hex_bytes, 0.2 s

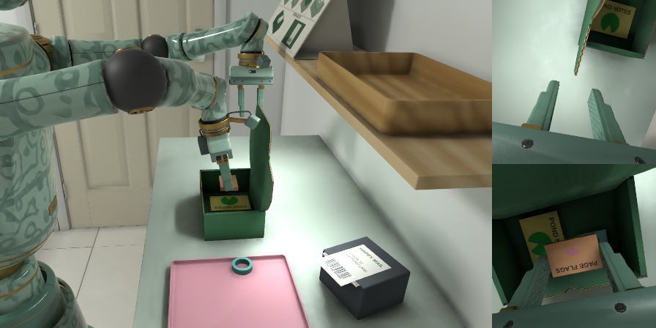R -29 455 863, 21 98 2, 12 -1 -99, 59. L 24 360 1065, 3 98 -19, -99 0 -14, 36. Base. Camera 1366, 1 43 90, 100 -3 0

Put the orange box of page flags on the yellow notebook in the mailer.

83F6618608078027E97B9800800800800800800AC5800800800
